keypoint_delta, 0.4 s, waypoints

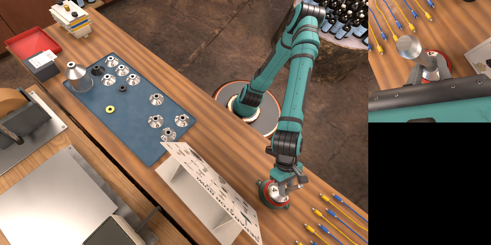R 460 764 117, 28 77 -58, -90 0 -43, 30. Base. Camera 874, 7 88 46, 100 -8 0

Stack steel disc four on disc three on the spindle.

R501500500520501510477501490 B500500500
